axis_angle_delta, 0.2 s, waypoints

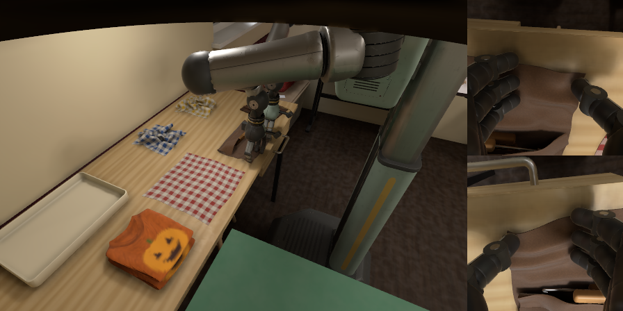R 350 -76 798, 1 0 -100, 3 100 0, 50, tips 0 -34 145, 23 32 146, 0 33 146, -23 33 147. L 353 90 798, 1 0 -100, 3 100 0, 50, tips 0 35 145, 23 -33 146, 0 -32 146, -23 -32 147. Base. Camera 92 842 1446, 32 -70 -64, -91 -42 1

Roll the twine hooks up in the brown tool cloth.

right position: 0.0 -0.1 -0.2; rotation: -0.57 0.06 0.82 0.7; gripper: 4.2; thumb: 0.0 0.7 -0.1; index: 0.0 -0.3 -0.1; middle: 0.0 -0.4 -0.1; ring: 0.0 -0.4 -0.1
left position: 0.0 0.0 -0.2; rotation: -0.02 0.23 -0.97 0.5; gripper: 4.2; thumb: 0.0 -0.8 -0.2; index: 0.0 0.3 -0.1; middle: 0.0 0.3 0.0; ring: 0.0 0.4 0.0
base: 0.0 0.0 0.0
